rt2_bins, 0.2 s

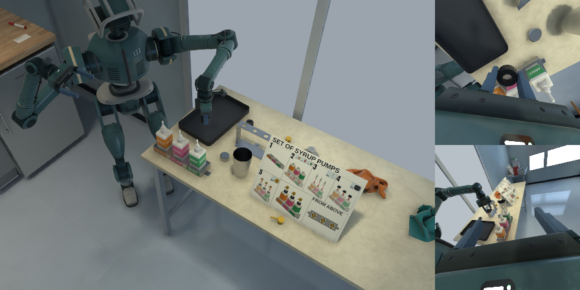R 320 -211 444, 64 73 -23, 75 -67 -3, 110. L 451 261 199, -1 0 -100, 95 -31 -1, 39. Base. Camera 1637 -225 1420, -61 28 -74, 41 91 1

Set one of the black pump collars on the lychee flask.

0 128 128 128 128 128 128 0 134 93 141 129 128 142 179 128 128 128
